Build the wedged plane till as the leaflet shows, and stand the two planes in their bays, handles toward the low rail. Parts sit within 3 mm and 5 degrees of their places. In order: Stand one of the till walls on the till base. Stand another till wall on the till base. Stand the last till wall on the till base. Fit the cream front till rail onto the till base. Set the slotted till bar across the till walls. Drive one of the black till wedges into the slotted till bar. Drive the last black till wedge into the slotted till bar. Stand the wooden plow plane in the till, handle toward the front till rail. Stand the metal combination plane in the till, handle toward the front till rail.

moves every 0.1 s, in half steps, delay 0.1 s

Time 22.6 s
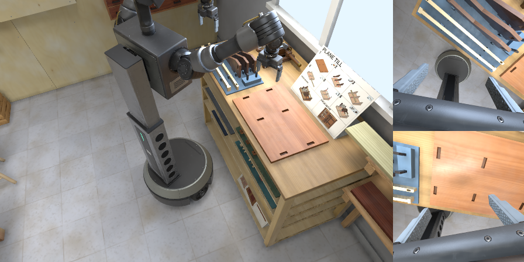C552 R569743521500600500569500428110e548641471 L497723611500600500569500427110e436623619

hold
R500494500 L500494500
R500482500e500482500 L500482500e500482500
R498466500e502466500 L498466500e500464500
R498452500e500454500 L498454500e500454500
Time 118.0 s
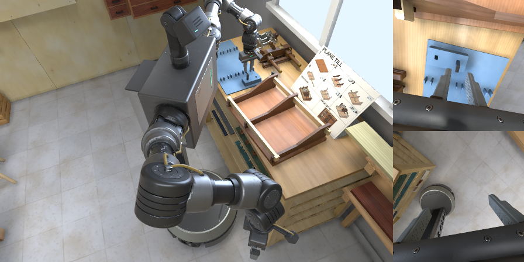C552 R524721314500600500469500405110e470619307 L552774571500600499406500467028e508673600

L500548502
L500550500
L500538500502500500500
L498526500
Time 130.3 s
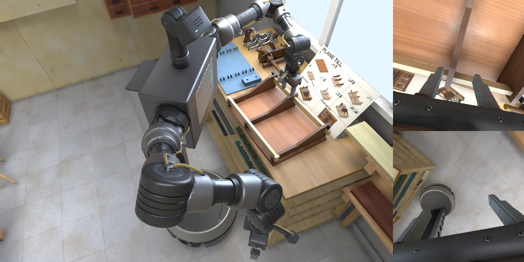C552 R524721314500600500469500405110e470619307 L595766516504600501460500592056e570667564

L430502603502578502500
L430502603502578502500
L430502601500578502500
L428504605500578502500
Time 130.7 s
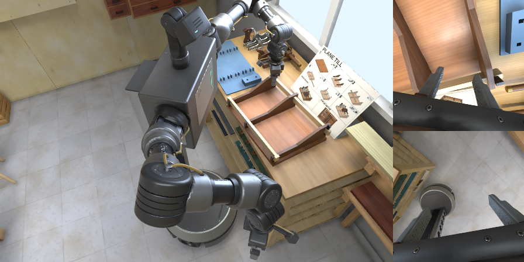C552 R524721314500600500469500405110e470619307 L579766538503600500517500599056e548672585

L430502603502578502500e369534558
L432500601502578500500e378516543
L437490592502576500500e392494530
Re500500502 L445474580504572500500e409474520
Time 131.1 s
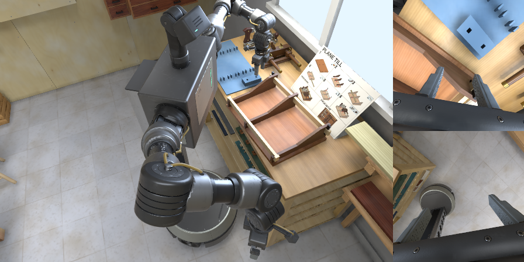C552 R524720314500600500469500405110e470619307 L562766563502600498574500568056e513677599

Re500502502 L459448558502570500500e432464511
L469426539502570502500e449456504
L479404524502572500500e460442502
L484394514502572500500e470432497
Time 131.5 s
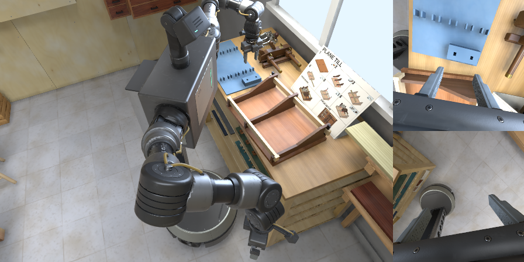C552 R524721314500600500469500405110e470619307 L553753575501600499598499521056e500668601

L487402509502564502500e476428495
L489420507502554502500e483432490
L493442505500538502500e487446490
L496462504500526500500e489458491
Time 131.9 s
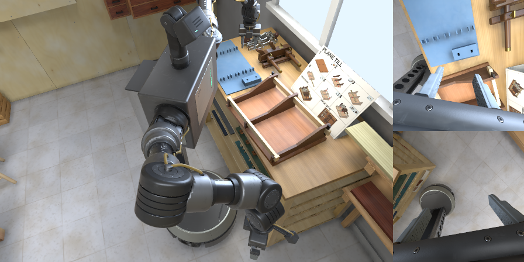C552 R524721314500600500469500405110e470619307 L551735577501600500598499481056e496656600

L500480502e495474493
L500494500
hold
hold
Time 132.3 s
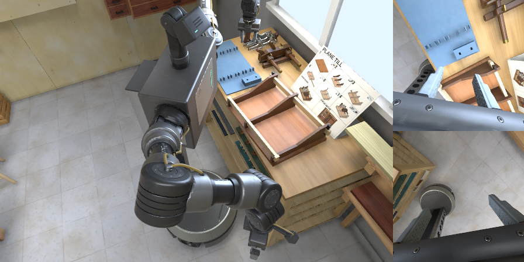C552 R524721314500600500469500405110e470619307 L550730578501600500595499469056e494650598

hold
hold
L500502498
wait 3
R500504500 L500502500
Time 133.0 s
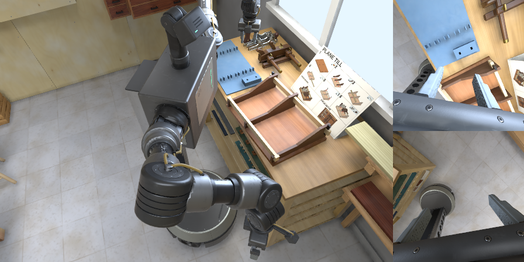C552 R524721314500600500469500405110e470619307 L550730578501600500595499470056e495650598

R500514500e500514498 L500512500e502514500
R500526500e498528500 L500528500e502530500
R500540500e498540500 L500540500500502500500e500540500
R500550500e502546498 L500550500e502544500
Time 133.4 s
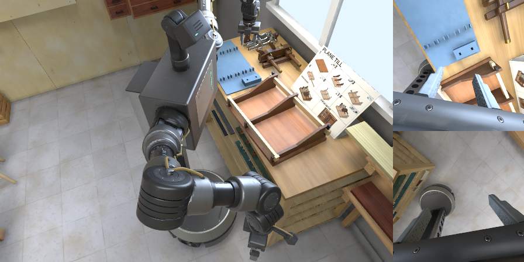C552 R524725314500600500469500405110e470622307 L550735577501600500595500469056e495653598

R500552500e504546496 L500552500e502544500
R500546500e502544498 L500546500e502542500
R500540500e498542500 L500540500e500540500
R500538500e498540500 L500538500e500540500
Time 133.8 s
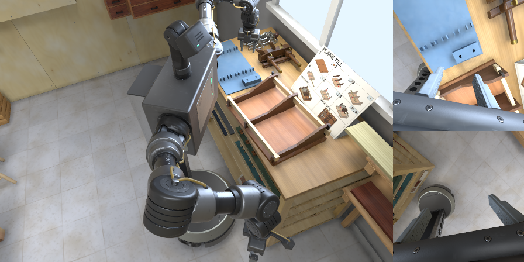C552 R524736314500600500469500405110e471632306 L550745578501600500595500469056e495663598

R500538500e500538500 L498538500e500540500
R500536500e500538500 L498538500e500538500
R500536500e498538502 L500536500e500538500
R500540500e498540502 L500538500e500540500
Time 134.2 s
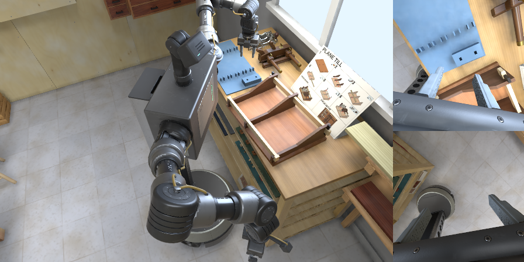C552 R524744314500600500469500405110e471641306 L550754578501600500595500469056e495671599

R500542500e500542500 L500540500e500542500
R498534500e498538502 L500536500e500540500
R500520500e494528503 L500522500e500532500
R500508500e498512504
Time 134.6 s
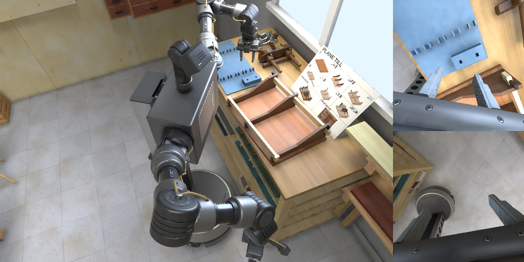C552 R524752314500600500469500405110e470649306 L550761577501600500595500469056e495680598

hold
hold
hold
hold
hold
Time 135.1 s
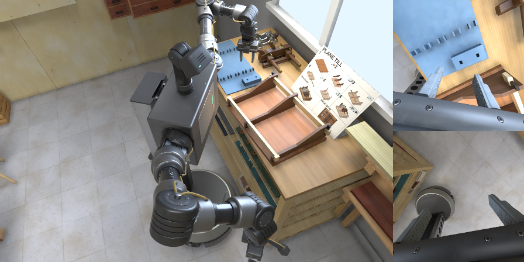C552 R524752314500600500469500405110e470651307 L550762578501600500595500469056e495682598

B497500495
B493500488
B489500480
B485500473
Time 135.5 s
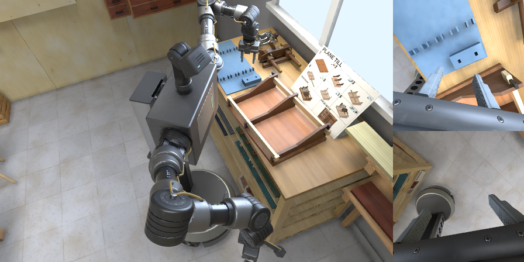C552 R519752313500600500467500406110e466651307 L552762576500600500594500466056e496682598

R494500499 L498498498 B481501466
B478501459
B474501454
B470501448
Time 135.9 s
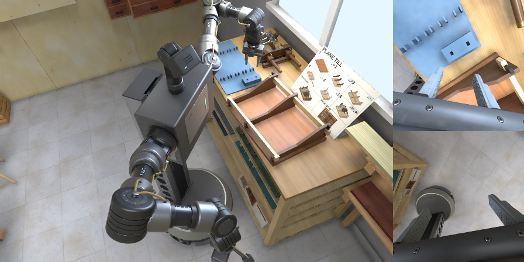C552 R495753310500600500457500410110e444651310 L557762567501600500590500456056e504682596

B467502441
R496498502 L498500502 B465502435
B462502431
L500500500 B460503428
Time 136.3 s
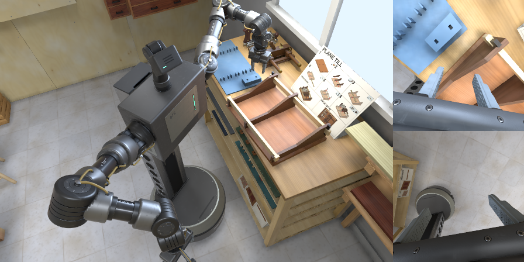C552 R454753311500600500441500419110e406651320 L564762553501600500580500440056e516682591

R498498502 B458503424
B456503421
B456503420
B455504417
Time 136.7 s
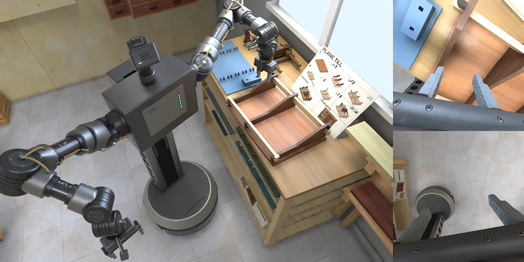C552 R399752326500600500422500438110e350651351 L568762530501600500561500421056e534682579

B455504417
B454504419
L502502500 B454504419
B455504420
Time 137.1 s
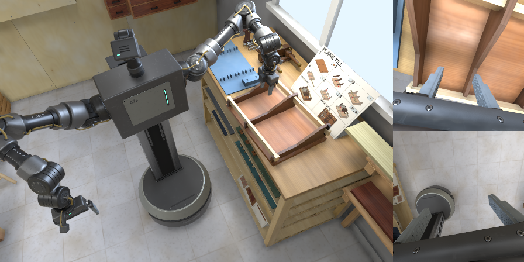C552 R357753350500600500410500457110e319651379 L567762511501600500542500409056e543682568

B457504422
B458503425
B460503429
B462503432
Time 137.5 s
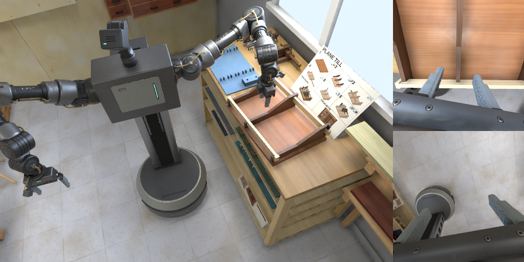C552 R319752384500600500402500479110e289651423 L561762492501600500520500402056e552682552

B465503435
B468503443
L500500500 B471502449
R502500496 B475502456
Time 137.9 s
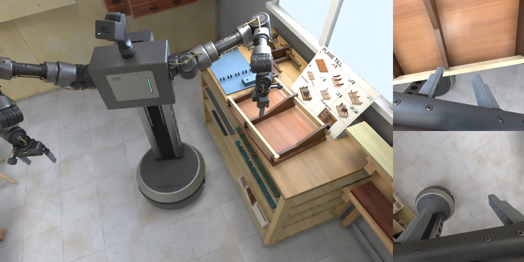C552 R295752419500600500400500499110e272651464 L553762477500600499501499400056e556682537

B478502461
L502502498 B481501468
L502500500 B486501476
R502500498 B490501483
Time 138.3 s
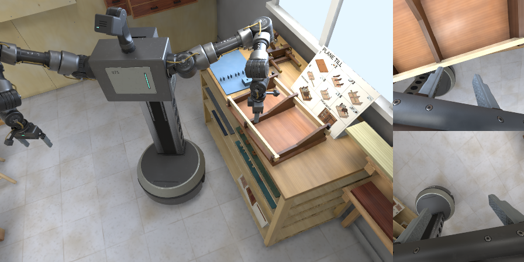C552 R284752441500600500400500510110e266651490 L548762470500600499489500401056e557682529

R503502494 L502502500 B494501488
B497501495
L500500498 B494501501
B485501508
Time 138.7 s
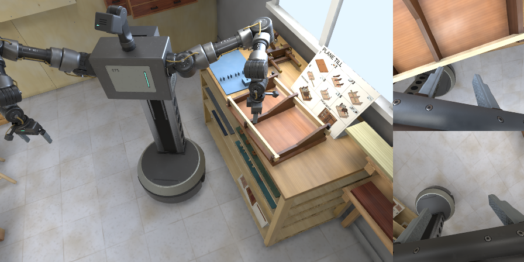C552 R283752445500600500401500512110e266651497 L547762469500600500487500401056e557682528

B475501519
B465500531
R503494508 L503498510 B456499540
B449498546
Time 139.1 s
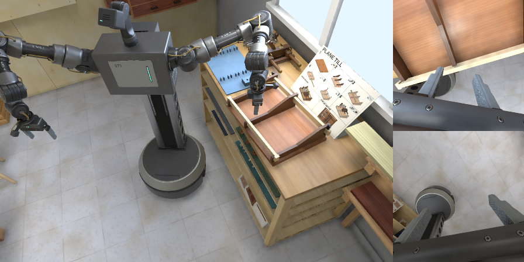C552 R288753452500600500400500508110e268651503 L551762487501600500491500400056e558682542

R504498502 L502500504 B444497549
B438496552
L498498502500498500500 B434496553
R498498504 B433496552
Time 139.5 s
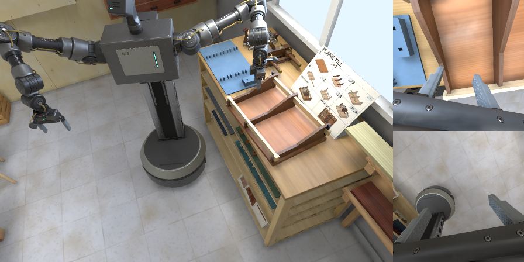C552 R303753463500600500400500494110e276651510 L558762533500600500505500400056e558682586

B433495551
B433495550
B436496545
B441496540
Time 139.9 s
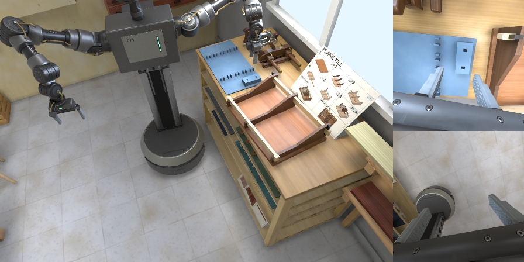C552 R317752478500600500402500479110e284651520 L559762586500600500521500402056e551682639

B447496537
B455497530
R498502498 B464498521
B472498516
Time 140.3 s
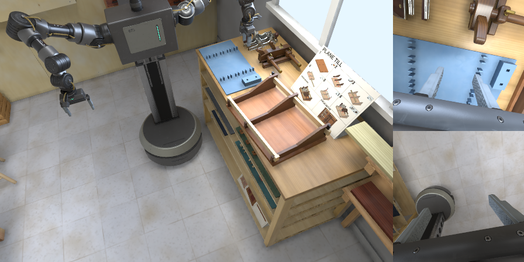C552 R326752491500600500405500469110e288651529 L554762625500600499531499405056e539682678

L499500492 B482498511
L501500494 B492498503
hold
hold
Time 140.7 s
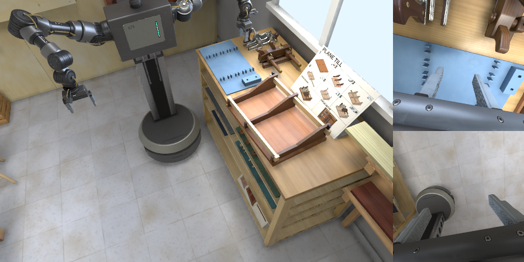C552 R326752496500600500406500467110e288651533 L552762635500600499533499406056e535682691

hold
L500500502500502500500
hold
hold
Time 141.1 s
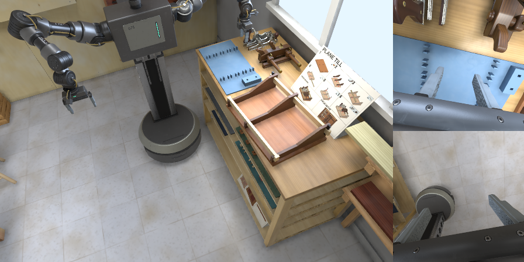C552 R327752495500600500406500466110e288651534 L552762634500600500533500406056e535682691

hold
hold
hold
L521498492e508492487 B500500500
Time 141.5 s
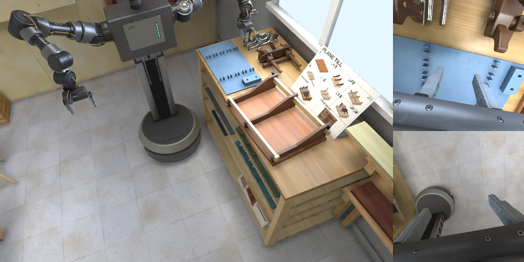C552 R327752494500600500406500466110e288651533 L552762634500600500533500406056e535682691

L542498483e515484472
L546498481e516482468
L542498483e513484471
L538498484e513486473
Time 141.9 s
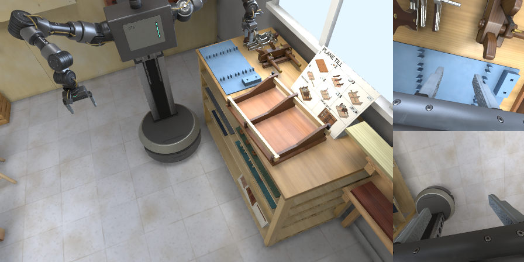C552 R327752495500600500406500466110e288651533 L560761631500600500533500406056e537680686

L536498486e510472469
L538498488e499436456
L541498491e491406439
L543498491e490410428
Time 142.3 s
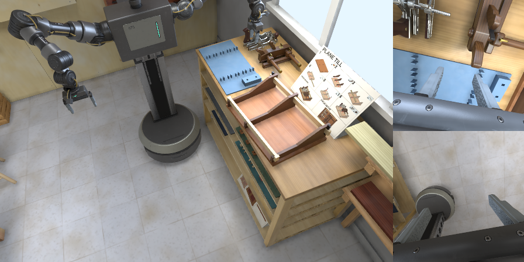C552 R327752495500600500406500466110e288651533 L569761628500600500533500406056e539672679

L543498491e494432429
L543500493498502500500e499456437
L543498495e502470444
L555500498e505478436
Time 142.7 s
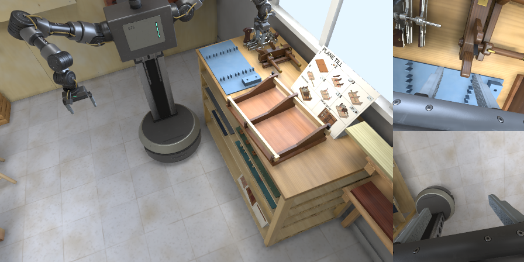C552 R327752494500600500406500466110e288651533 L578761626500600500532500405056e538657664

L584504503e515490417
L601506511e524510414
L597508517e527526435
L578508521e525534460
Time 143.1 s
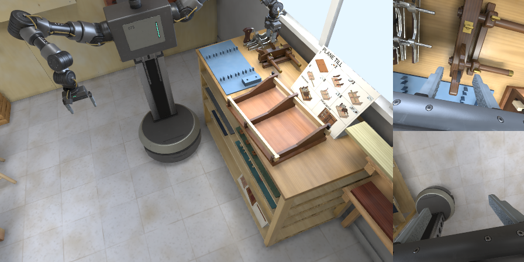C552 R327753494500600500406500466110e288651533 L596762628500600500532500405056e542655647

L556504520e519530478
L532504516
L513500506
hold
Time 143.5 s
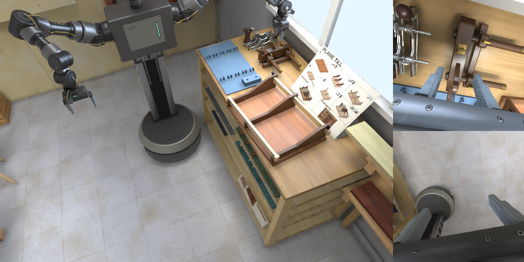C552 R327752495500600500406500466110e288651533 L606763631500600500532500405056e546661641

hold
hold
L500520502
L500542502e512520485
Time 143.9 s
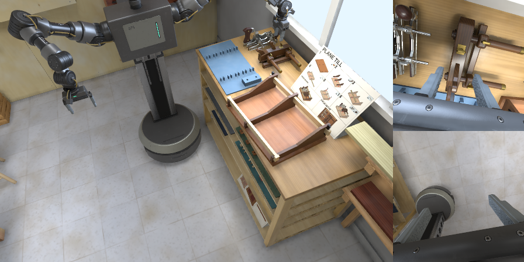C552 R327752495500600500406500466110e288651533 L606764631500600500532499405056e546662641

L502560500502500500500e517530474
L504568498e519538474
L502574498e519546476
L500574502e519550474
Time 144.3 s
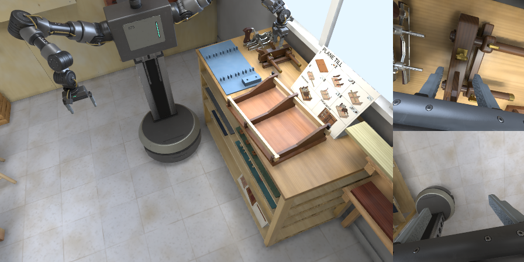C552 R327752494500600500406500466110e288651533 L607777631500600501532501405056e549668636

L500562502e514542479
L500548500e512536485
L498536500
L500524500
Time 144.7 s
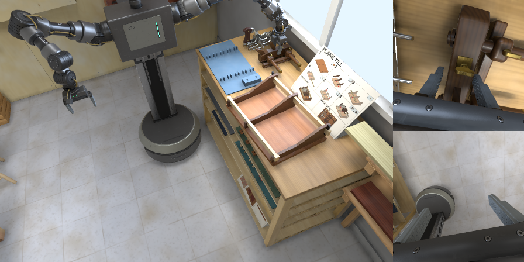C552 R327752495500600500406500466110e288651533 L607790631500600501532501405056e553678632

L500510500
hold
hold
L500498500500498500460
L500500500500498500460
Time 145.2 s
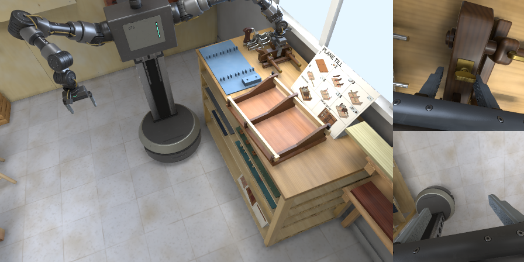C552 R327752495500600500406500466110e288651533 L607792631500600500532500405056e553680632

L500500500500500500460
L500500500500500500460
L500500500500500500490
L500500500500500500490
L500500500500500500490
hold
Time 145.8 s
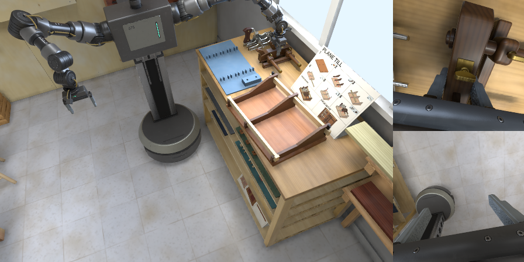C552 R327752495500600500406500466110e288651533 L607792631500600500533500406040e553680632

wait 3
L498488500
L494476497
L487460494
L477446491
L463432488
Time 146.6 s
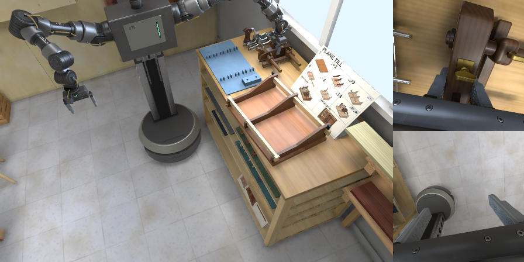C552 R328752495500600500406500466110e288651533 L606789631500600501533501406040e552676631

L454430483
L446432480
L440434479
L436432479
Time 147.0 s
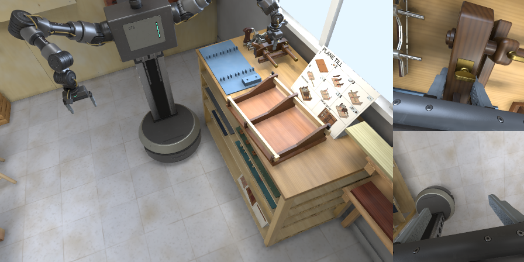C552 R327752495500600500406500466110e288651533 L597777628501600501533501406040e546662629

L434430479
L430432476498498500500
L431436472498496500500
L436444465498496502500e455448509
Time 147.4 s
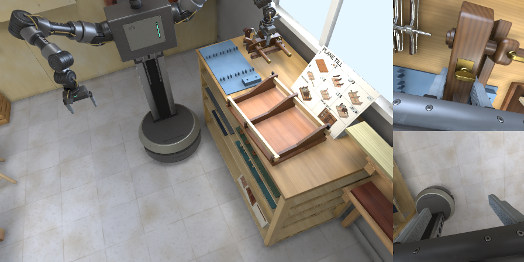C552 R327752495500600500406500466110e289651533 L583764623501600501534501406040e535646627

L442456457498496502500e467462524
L448468442498496502500e479476526
L455478433498496502500e492492521
L461486421498496502500e506506519
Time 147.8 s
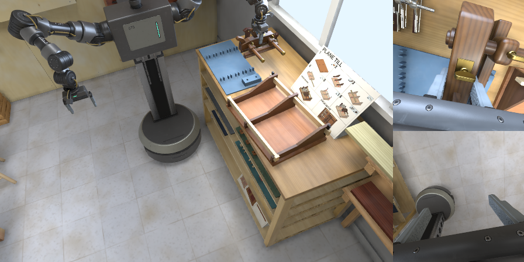C552 R327752495500600500406500466110e288651533 L571755614501600501537501407040e528637629

L463490415498496500500e518518516
L465492414498496500500e525526509
L465492418496498502500e528530501
L468492424496498502500e527530495
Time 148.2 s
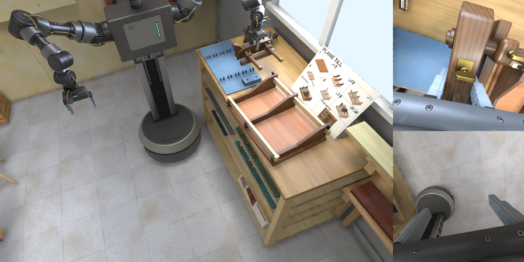C552 R327752494500600500406500466110e288651533 L563754596501600502540502409040e531640631

L472492430e523530489
L474494443496498500500e520526486
L477492451496498502500e516522486
L482492462496498502500e511518487
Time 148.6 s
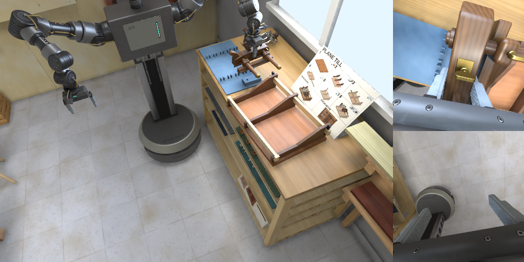C552 R327752494500600500406500466110e288651533 L557754581500600501542501409040e536646628

L487492472e507514489
L491492487498500500500
hold
hold
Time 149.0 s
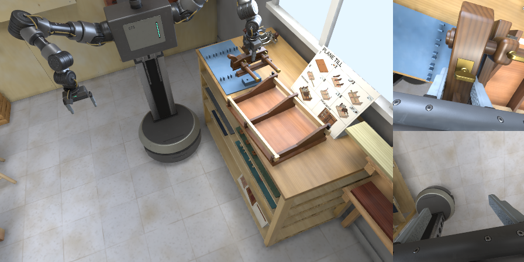C552 R327752494500600500406500466110e288651533 L555754575500600501543501410040e537649625

hold
hold
hold
L498490500
hold
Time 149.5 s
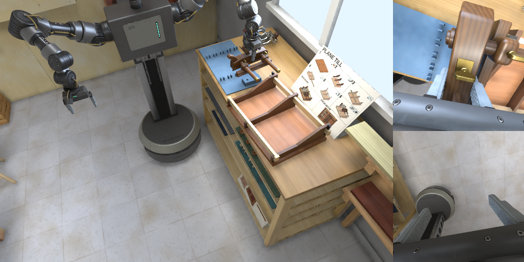C552 R327752494500600500406500466110e288651533 L555754575500600501543501410040e537649625

hold
L498492502
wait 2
B506500500
B515500500
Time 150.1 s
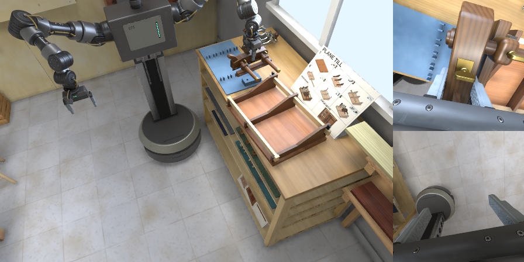C552 R327752494500600500406500466110e288651533 L555754575500600501543501410040e537648625

L498494496498500500500 B526500501
B536500501
B545500501
B554500501
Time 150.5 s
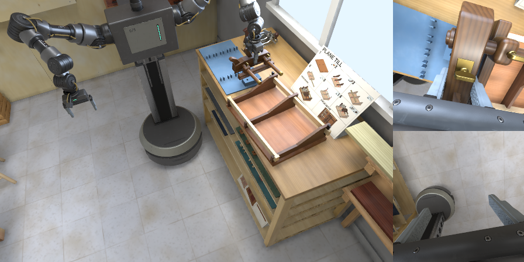C552 R330752486500600500406500467110e291651524 L558754565500600500543500410040e541648615

B560500501
B564500501
B566500501
B567500500
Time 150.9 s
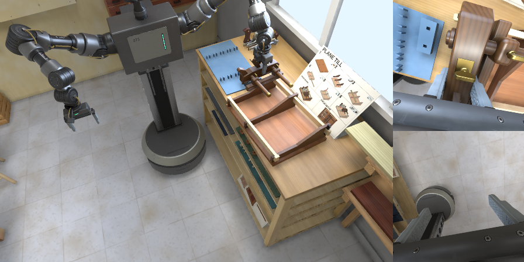C552 R338752461500600500406500467110e300651500 L566754541500600500543500410040e549648592

B566500500
B563500500
B558500500
B551500500
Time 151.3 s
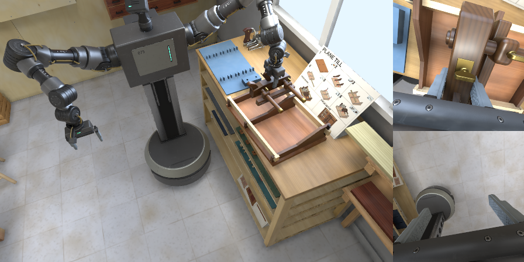C552 R348752434500600500406500466110e309651473 L576754514500600501543501410040e558648565

B543500500
B533500500
B524500500
B512500500
